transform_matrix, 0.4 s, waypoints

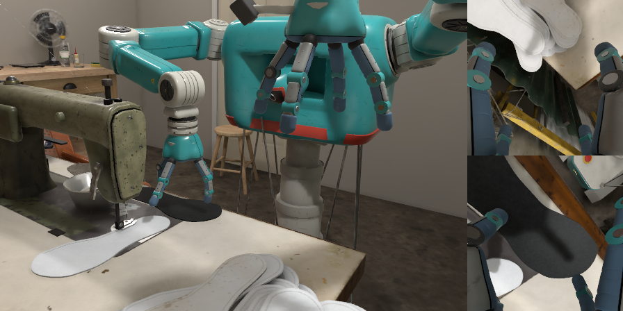R 440 -71 37, 0 0 -100, -5 100 0, 104, tips 0 -59 123, 94 0 111, 0 58 123, -94 0 111. L 599 271 269, 0 0 -100, 0 -100 0, 126, tips 0 73 123, 73 0 123, 0 -73 123, -73 0 123. Camera 1008 433 348, -79 -53 -29, -56 83 2
right matrix: -0.999 -0.052 -0.003 0.440 -0.052 0.999 -0.001 -0.071 0.003 -0.001 -1.000 0.037; gripper: 0.104; thumb: 0.000 -0.059 0.123; index: 0.094 0.000 0.111; middle: 0.000 0.058 0.123; ring: -0.094 0.000 0.111
left matrix: 1.000 0.001 0.001 0.599 0.001 -1.000 0.000 0.271 0.001 0.000 -1.000 0.269; gripper: 0.126; thumb: 0.000 0.073 0.123; index: 0.073 0.000 0.123; middle: 0.000 -0.073 0.123; ring: -0.073 0.000 0.123

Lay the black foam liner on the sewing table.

right matrix: -0.999 -0.052 -0.003 0.437 -0.052 0.999 -0.001 -0.073 0.003 -0.001 -1.000 0.010; index: 0.096 0.000 0.109; middle: 0.000 0.059 0.123; ring: -0.096 0.000 0.109
left matrix: 1.000 -0.001 -0.001 0.599 -0.001 -1.000 0.000 0.271 -0.001 0.000 -1.000 0.269
